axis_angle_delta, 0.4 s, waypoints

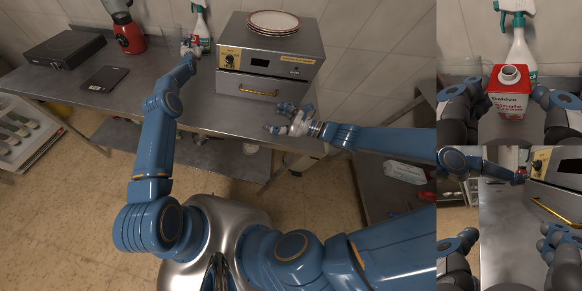R 457 -98 88, 33 92 -21, 94 -34 0, 85, tips 0 -55 116, 15 53 117, -15 53 117. L 861 363 109, 98 20 3, 20 -98 -3, 48, tips 0 37 116, 16 -34 117, -15 -33 117. Camera 47 17 494, 51 13 -85, 25 -97 0

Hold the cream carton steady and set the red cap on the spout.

right position: 0.0 0.0 0.0; gripper: 8.6; thumb: 0.0 -0.1 0.0; index: 0.0 0.0 0.0; middle: 0.0 0.0 0.0
left position: 0.1 0.0 0.6; rotation: 0.26 -0.97 -0.02 0.7; gripper: 3.3; thumb: 0.0 -0.9 -0.2; index: -0.1 0.8 -0.2; middle: 0.1 0.6 -0.1
